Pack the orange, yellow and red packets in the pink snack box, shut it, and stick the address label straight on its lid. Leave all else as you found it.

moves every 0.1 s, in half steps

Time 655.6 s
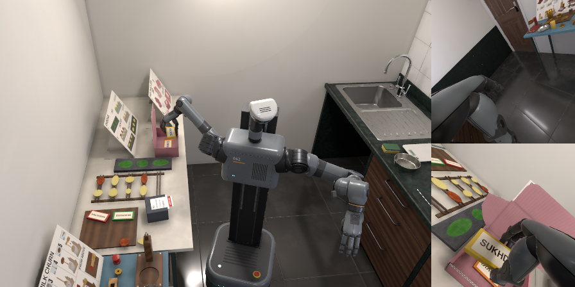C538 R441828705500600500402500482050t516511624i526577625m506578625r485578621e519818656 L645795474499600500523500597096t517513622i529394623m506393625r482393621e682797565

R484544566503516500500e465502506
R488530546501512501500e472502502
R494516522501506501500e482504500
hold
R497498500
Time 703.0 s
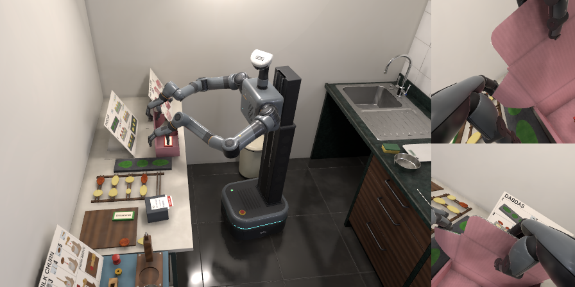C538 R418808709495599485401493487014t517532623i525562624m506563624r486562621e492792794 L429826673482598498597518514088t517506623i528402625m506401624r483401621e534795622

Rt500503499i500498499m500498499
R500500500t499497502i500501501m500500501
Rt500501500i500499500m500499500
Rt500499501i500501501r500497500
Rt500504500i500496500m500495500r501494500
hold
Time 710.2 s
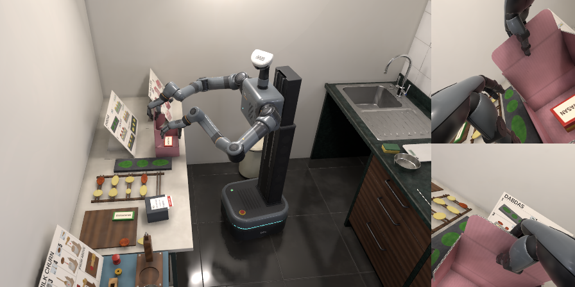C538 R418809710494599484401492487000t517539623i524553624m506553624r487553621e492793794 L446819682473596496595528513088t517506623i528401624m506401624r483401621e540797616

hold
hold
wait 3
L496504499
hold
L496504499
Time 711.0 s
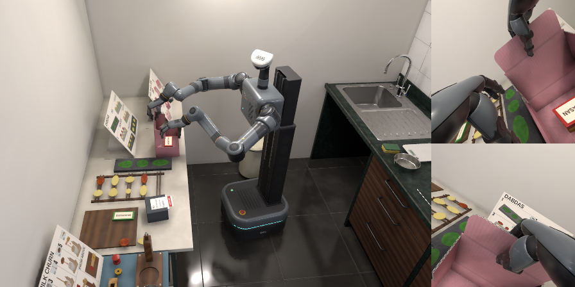C538 R418809710494599484401492487000t517539623i524553624m506553624r487553621e492793794 L446818681473596496595527513088t517506623i528401625m506401624r483401621e540797616

hold
hold
R499506499t505524489i499487494m500493496r500497499 L509502481t500496500i500503500m500502500r500503500
R499494499t502509497i500495498m500497499r500499500 L522502463t500494500i499506500m500505500r501506500
R499492499t500499500i500501500m500501500r500501500 L538508451497504500500t500494500m500505500
R501492499t500499500i500501500m500501500 L550516451495510503500t500494500i499505500m500505500r501506500
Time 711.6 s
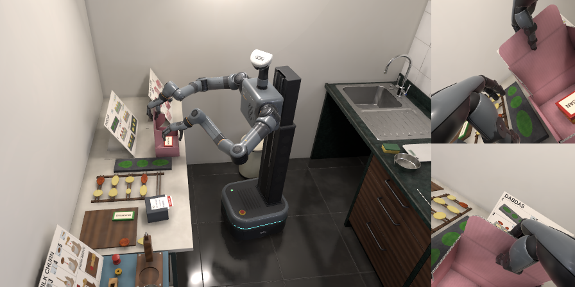C538 R418808709495599485401493487000t517538623i524554624m506554624r487554621e492792793 L450819674473596496596527512077t517500623i528407625m506405624r483406621e547797611

R503484500504502501500t500499500i500502500m500502500r500502500 L550528465491520510500t500494500i499506500m500505500r501506500
R503472500509504505500t500499500i500502500m500502500r500502500 L546540485488526513500t500494500i499506500m500505500r501506500e567504461
R503460497515506508500t500496500i500505500m500506500r499506500 L544548493487528515500t500494500i499506500m500505500r501506500e563504468
R501452499517506508500t500495500i500505500 L542550495487530515500t500494500i499506500m500505500r501505500
R501456499516506506500t500497500i500504500r500505500 L544550493487530515500t500495500i499505500m500505500r500505500
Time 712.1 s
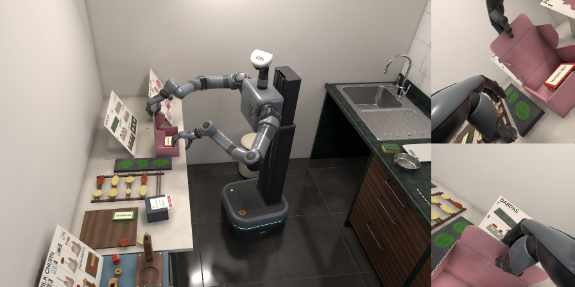C538 R418800710490599495401489490009t517534623i525559624m506560624r486560621e489787790 L462830669460591493591539486060t517491623i527416625m506413624r484415621e565799600

R503468497512504505500i500503500m500502500 L545548495485530514500t500495500i500505500m500505500r500505500
R503484497 L542548495485530514500t500496500i500505500m500505500r500505500
L539548495487528515500t500496500i500505500m500505500r500505500
L534540495489524512500t500496500i500505500m500505500r500505500
L525528496493516507500t500496500i500505500m500505500r500505500
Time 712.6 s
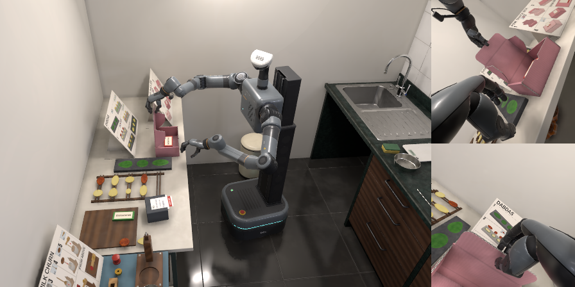C538 R418796709488599500401488491012t517532623i525562624m506562624r486562621e488785788 L473842667446584494578546458046t517485623i526423625m506421625r485423621e582801597

L513516498497508503500t500496500i500505500m500505500r500505500
Lt500496500i500505500m500505500r500505500
R499500501 Lt500496500i500505500m500505500r500505500
Lt500496500i500505500m500505500r500504500
Lt500496500i500505500m500505500r500504500
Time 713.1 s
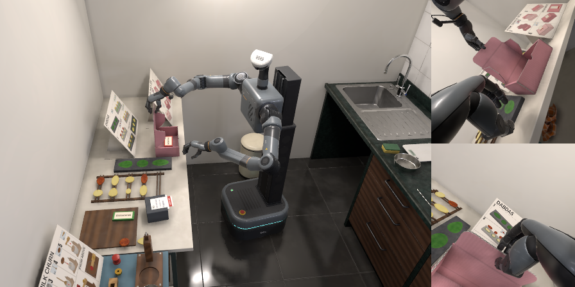C538 R418796710488599500401488491012t517532623i525562624m506562624r486562621e488785788 L474844667445583495576547454033t517479623i526431625m506429625r485431621e584802597

Lt500496500i500505500m500505500r500504500
L500498500t500496500i500505500m500505500r500504500
L503496500t500496500i500505500m500505500r500504500
L503496500t500496500i500505500m500505500r500504500
Lt500496500i500505500m500505500r500504500
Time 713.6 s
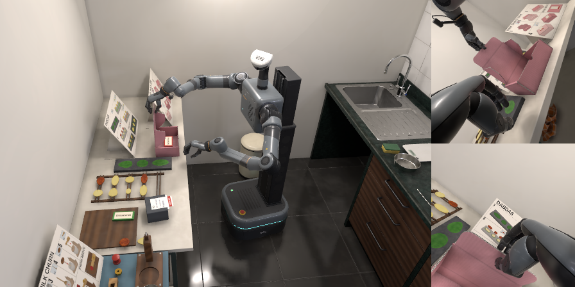C538 R418796709488599500401488491012t517532623i525562624m506562624r486562621e488785788 L475843667445583495576547454021t517474623i525438625m506436625r486436621e584801597

Lt500496500i500505500m500505500r500504500
Lt500496500i500505500m500505500r500504500
Lt500496500i499505500m500505500r500504500
Lt500495500i499506500m500505500r500505500
Lt500495500m500505500r500505500
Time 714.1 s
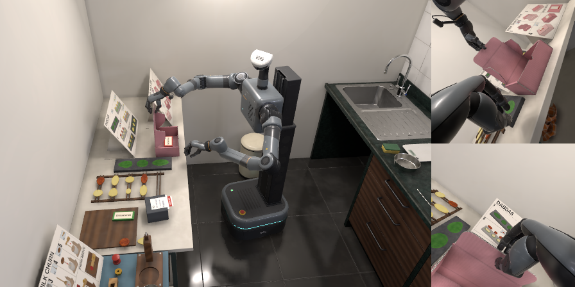C538 R418795709488599500401488491012t517532623i525562624m506562624r486562621e488785788 L475843667445583495576547454005t517467624i524446625m506444625r487443621e584801597

Rt500501500m500499500r500498500 Lt500495500m500505500r500505500
Rt500505500i500497500m500495500r500495500 Lt500495500r500504500
Lt499495500
Rt500504500i500496500m500495500r500495500 Lt500495500
Rt500504500i500496500m500495500r500495500 Lt500497499i500502499m500501499
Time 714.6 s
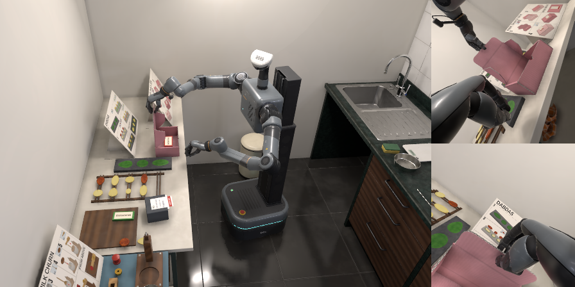C538 R418796709488599500401488491004t517537623i525559624m506557625r487557621e488785788 L475843667445583495576547454000t517461624i524448625m506449625r487449621e584801597

Rt500504500i500496500m500495500r500495500 Lt501489496i499507497m500503498
Rt500499500i500496500m500498500r500500499 Lt501492497i500505498m500502499
Ri500496500m500500499r500501499 Lt501497499i500502499m500501500
Rt500504499i500499500m500498499r500498499
Rt501512497i500497499m500496499r500499500
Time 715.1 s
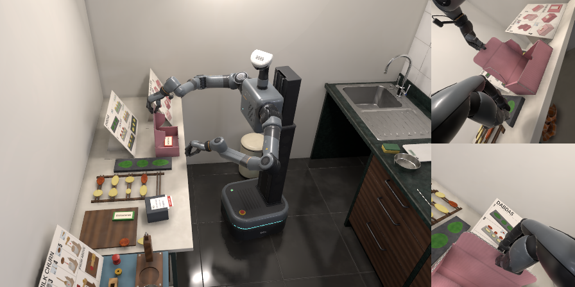C538 R418795709488599500401488491001t517536624i524554625m506554625r487556621e488785788 L475843667445583495576547454000t517460623i524448625m506450624r487449621e584801597

Rt502519494i500494497m500494498r500498499
Rt503521492i499491496m500493497r500497499
hold
Rm500492496
Rr500496498
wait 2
R507502501499500507500
R514504502498500517500
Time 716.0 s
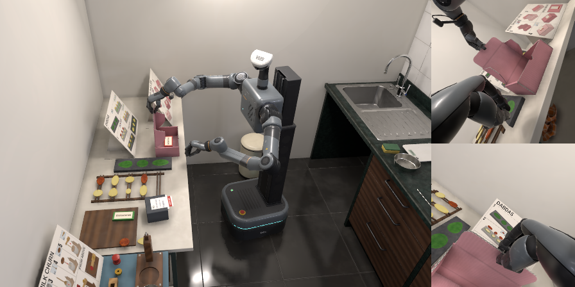C538 R419796709486599499401486491000t516539623i524553624m506554625r487555621e488785789 L475843667445583495576547454000t517460623i524448625m506450624r487449621e584801597

R526508504497502524500
R533512505497502530500e521520543
R534516504498500536500
R534520504498500536500
R530524503496502534500
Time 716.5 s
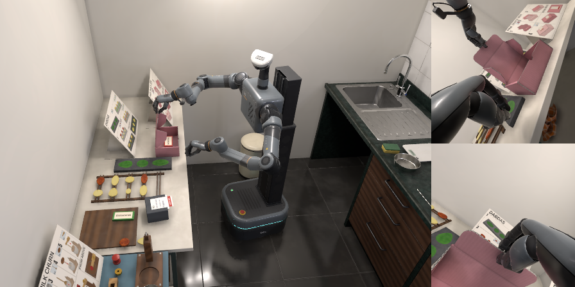C538 R426797710457590496410457491000t516540623i524553624m506554625r487556621e493791799 L475843667445583495576547454000t517460623i524448625m506450624r487449621e584801597

R523528502496502534500
R517534502499500534500
R511540502498500533500
R504546501498502533500r500497499e518526513
R500552500499502531500
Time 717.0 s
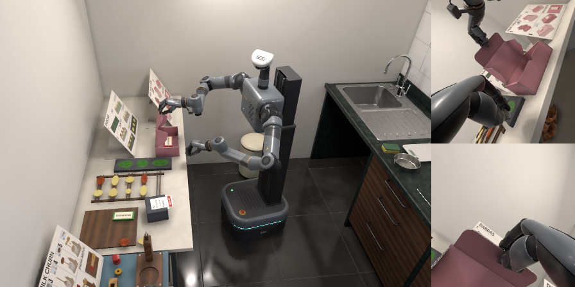C538 R432799711429570493430429494000t516541623i524555624m506555625r487557621e498797804 L476843667445583495575547454000t517460623i524448625m506450624r487449621e584801597

R496556499499500531500
R494550500498500533500
R497542500498500533500
R497538500498500533500
R496538499498500536500
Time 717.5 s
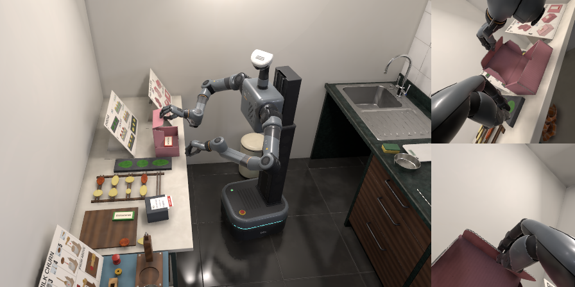C538 R431808711411544492456410496000t516540623i524554624m506555625r487555621e502804804 L475843667445583495576547454000t517460623i524448625m506450624r487449621e584801597

R493538499498500533500e499516483
R493532499499500526500t503520492m500492497r500499500
R493522499498500517500
R496516499500500508500
Lt500497499
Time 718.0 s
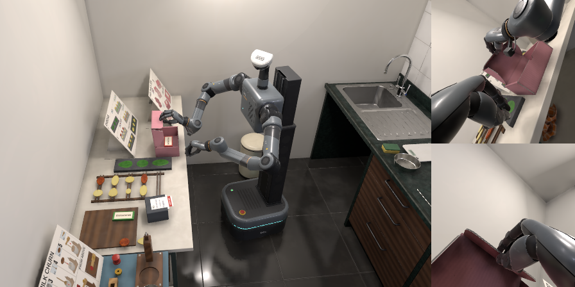C538 R430813711403523491477403498000t516540623i524554624m506555625r487555621e502807801 L475843667445583495576547454000t517460623i524448625m506450624r487449621e584801597

hold
R497508500500500497500
hold
hold
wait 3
R499504499t501510496i500495498m500496498
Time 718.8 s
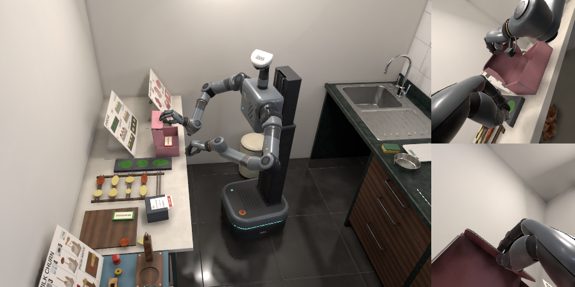C538 R430813711403523491477403498000t516540623i524554624m506555625r487555621e502807801 L475843667445583495576547454000t516460623i524448625m506450624r487449621e584801597

R499500499t500501500i500499500m500499500r500499500
Rt500499500i500501500m500501500r500501500
R500502500500500497500t500499500i500502500m500502500r500502500
R504496501500500492500t500499500i500502500m500503500r500503500
R510486504501500484500t500498500i500502500m500503500r500504500
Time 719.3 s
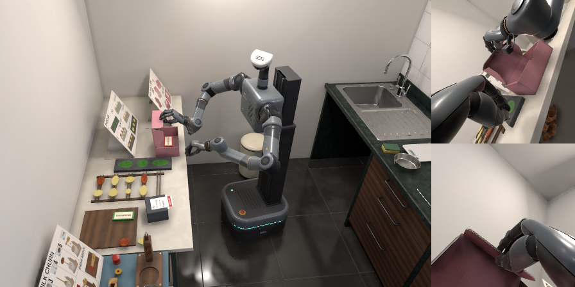C538 R431812711404526491474403498003t516538624i524557625m506558626r487557621e502807802 L475843667445583495576547454000t516460623i524449625m506450624r487449621e584801597

R519474506503500476500t500492500i501508500m500509499r499508500
R525464509502500467500t501487500i501515499m500515499r499512500
R523458507502502464500t501483500i502522499m500518499r499511500
R520458505502502464500t500482500i502520499m500516500r499513500e493476510 L500502503
R517456502502500464500t500481500i502516500m500514500r498517500 L498508517496504502500
